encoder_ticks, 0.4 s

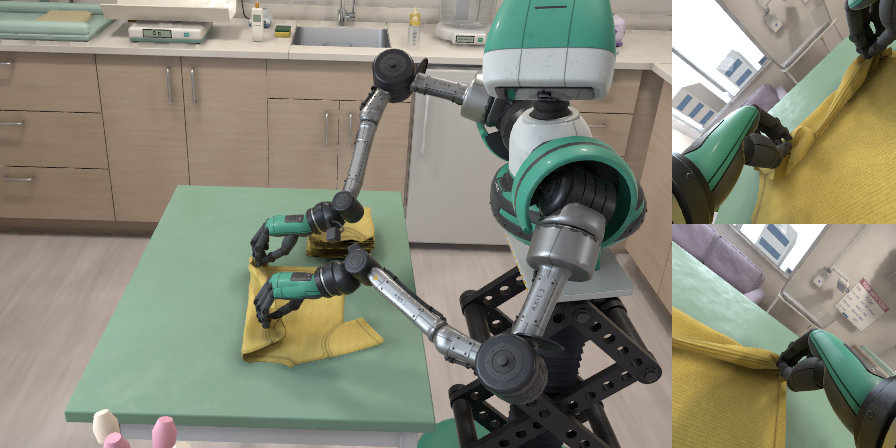R joints 113 24 -137 105 -164 60 -54, 597 -80 34, 43 0 -90, 90 0 43, 0, tips 16 52 119, 20 57 125, 3 57 125, -12 51 122, -28 53 109. L joints 32 41 -45 115 -1 -57 51, 564 129 33, 41 0 -91, -90 15 -41, 0, tips 17 -47 121, 22 -58 126, 4 -54 124, -12 -50 122, -28 -53 109. Torso joints 225. Base. Camera 439 1315 850, 0 -89 -46, -100 -2 3
3329,2317,488,3241,180,2735,1433,0,16,52,119,20,57,125,3,57,125,-12,51,122,-28,53,109,2413,2515,1540,3355,2041,1397,2627,0,17,-47,121,22,-58,126,4,-54,124,-12,-50,122,-28,-53,109,225,0,0,2048

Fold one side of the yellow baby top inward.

3334,2318,489,3242,189,2729,1427,0,18,65,112,20,41,119,4,50,122,-12,51,122,-28,53,109,2437,2512,1543,3356,2077,1373,2605,0,18,-68,110,20,-39,118,5,-48,121,-12,-50,122,-28,-53,109,225,0,0,2048
